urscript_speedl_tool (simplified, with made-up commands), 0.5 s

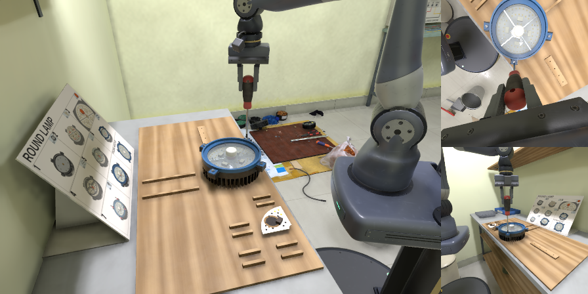R 74 296 818, 0 100 0, -99 0 12, 31. Camera 545, -1 52 85, 100 2 0

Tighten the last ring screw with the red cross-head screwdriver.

speedl(in_tool([0.004, 0.004, 0.000, -0.02, 0.01, -2.10]), a=5)
rq_move(205)
